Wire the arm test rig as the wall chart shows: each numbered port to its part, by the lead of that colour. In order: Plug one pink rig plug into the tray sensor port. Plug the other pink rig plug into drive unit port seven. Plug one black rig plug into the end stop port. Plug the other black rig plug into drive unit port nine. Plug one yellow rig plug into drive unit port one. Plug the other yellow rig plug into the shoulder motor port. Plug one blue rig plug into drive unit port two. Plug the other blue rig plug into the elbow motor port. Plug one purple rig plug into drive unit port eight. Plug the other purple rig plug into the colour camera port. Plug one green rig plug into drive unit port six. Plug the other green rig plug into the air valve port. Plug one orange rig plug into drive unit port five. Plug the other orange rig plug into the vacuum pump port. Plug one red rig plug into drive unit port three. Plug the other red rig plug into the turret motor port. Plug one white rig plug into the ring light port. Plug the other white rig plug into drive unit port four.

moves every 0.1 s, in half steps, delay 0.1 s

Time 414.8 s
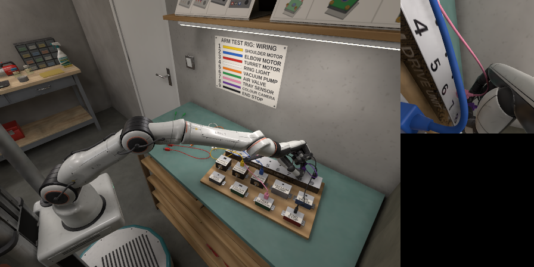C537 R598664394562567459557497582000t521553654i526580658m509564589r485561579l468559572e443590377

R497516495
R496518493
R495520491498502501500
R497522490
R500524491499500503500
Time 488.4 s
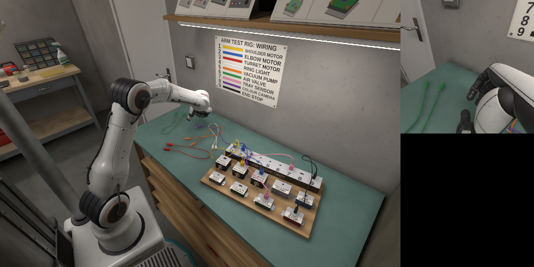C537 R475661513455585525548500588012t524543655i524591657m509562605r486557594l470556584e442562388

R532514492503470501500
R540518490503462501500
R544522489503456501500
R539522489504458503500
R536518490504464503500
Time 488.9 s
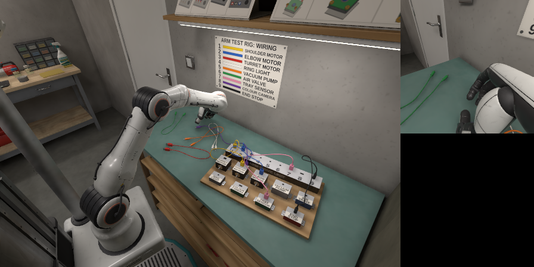C537 R484666511449585511518498598013t524542655i524592657m509562605r486557594l470556584e456575396

R531514491503470501500
R523510492501476502500
R517508493501482502500
R511506494501488502500
hold
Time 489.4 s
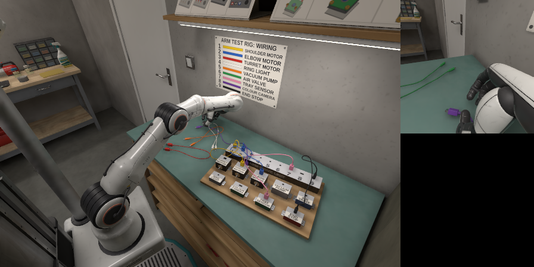C537 R492671509447585498490497599013t524542655i524592657m509562605r486557594l470556584e467593403

hold
R499496498
hold
R499500498
R491508496502498499500
R482518496502494499500
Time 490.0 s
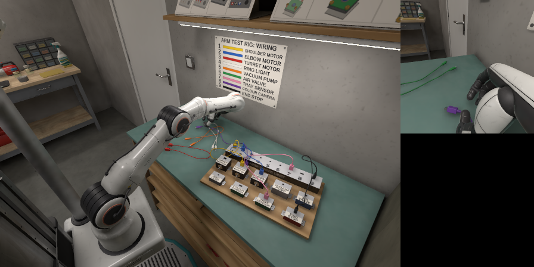C537 R492671508447585496488497599013t524542655i524592657m509562605r486557594l470556584e468596403

R476524497500494500500
R476526497500494500500
R482520496500494500500
R487514496
R488510495
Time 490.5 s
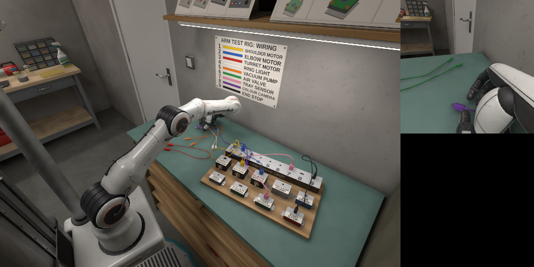C537 R487678508447585494483496598013t524542655i524592657m509562605r486557594l470556584e467597405

R488506495
R489502497
R489502497
hold
Rt501499500
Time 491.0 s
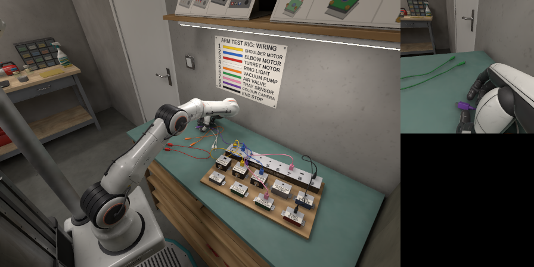C537 R484680507447585494483496598013t524543654i524592657m509562605r486557594l470556584e465595405

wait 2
R497498499
R496496502t499498501
R495494503
R497492504
R498492505502500499500
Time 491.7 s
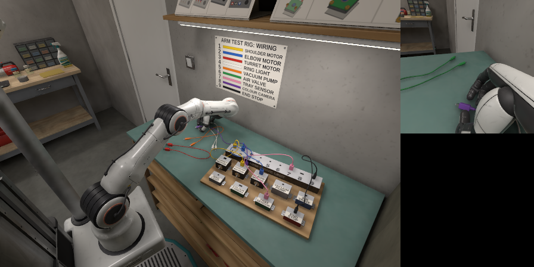C537 R484680508447585493482497598015t524541655i524592657m509562605r486557594l470556584e465595405

R499494503t500501500
R498494501
hold
hold
hold
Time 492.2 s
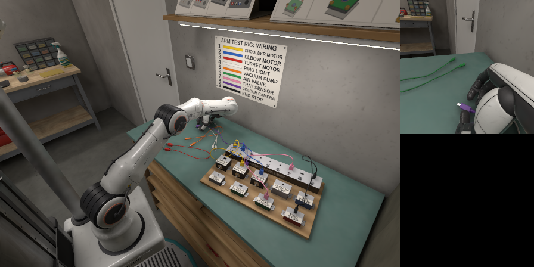C537 R483679509448585494482496598014t524542655i524592657m509562605r486557594l470556584e465595405

hold
R501498497500506500500t500505500i501494500
R500498496500512500500
R500496496500514500500i501494500
R502496495500514500500t500502500
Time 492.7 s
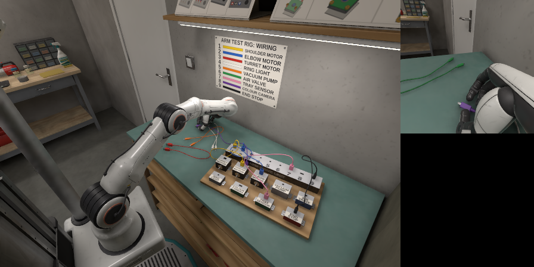C537 R483679509447585496487496599008t524545655i525588657m509562605r486557594l470556584e464593404

R502498495500512500500t500502500
R500498496502512499500t500502500
R501500497500510500500t500501498i500496498m500500499r500500499
R501502497500506500500t500501499i500499499m500500501r500499500
R501504497t500501500
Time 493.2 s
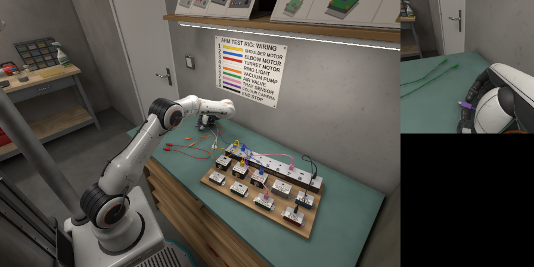C537 R484679509447585502498496600004t525548655i526584657m509562605r486557594l470556584e462587402

R499502498
hold
Rr500501500
hold
hold
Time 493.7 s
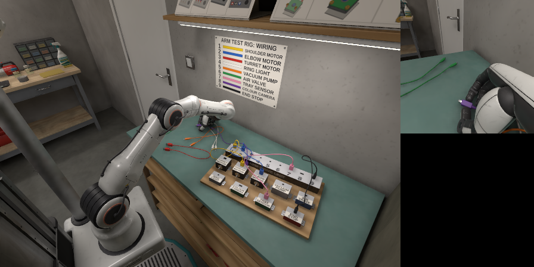C537 R484680509447585503499496600003t525549654i526584656m509562606r486557594l470556584e462587402

R503500496500506500500
R504500495500512500500
hold
R501498497t498499500
hold
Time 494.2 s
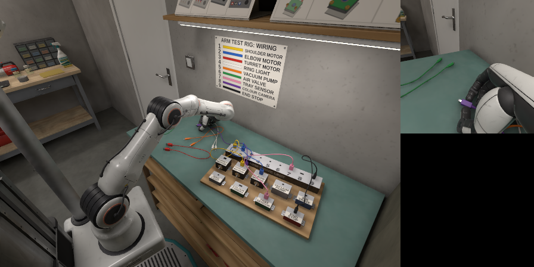C537 R485680509447585505505497600002t525550654i526584656m509562606r486557594l470556584e462585401

hold
hold
Rt499502501i500498501
Rt499504501i500496501
R499498498i500495500
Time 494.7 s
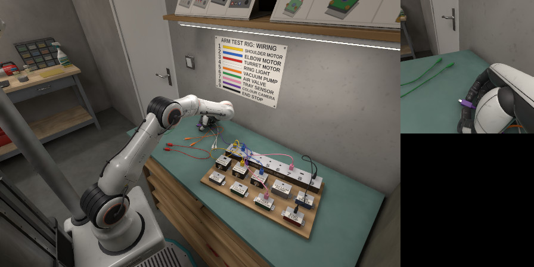C537 R485680509447585505505497600002t525550654i526584657m509562606r486557594l470556584e462585401

Rt500500499i500498499
Rt501508496i502491495m500500497r500500498l500500499
Rt502516492i504484491m500499495r500500496l500500496
Rt502517493i503483491r500500496l501501496
Rt501511496i501488494m500500495r500500496l502501496
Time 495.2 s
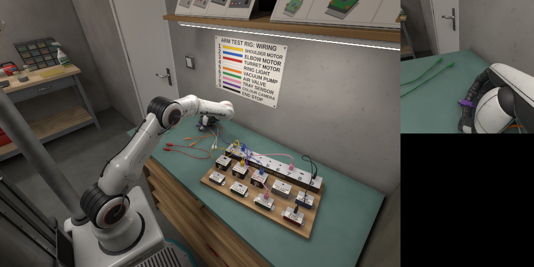C537 R485680509447585505504497600000t525554653i528581657m509562602r486557591l469556582e462585401

Rt501507497i500491495m500500495r500500496l501501497
Rt501509496i502489494r500500496l500501497
Rt501508497i502490495m500500496r500501496l500500497
R499490498m500500496r500501496l500501497
R499484498m500500496r500501496l500501497
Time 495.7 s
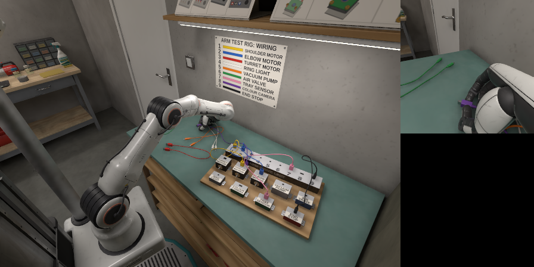C537 R485680509447585505505497600000t524553653i526581657m509562595r486558585l470557577e462585401

R499476498m500500496r499501496l500501497
R498472496
R498468496m500502498r499502498l500501498
R499470498
R499480498
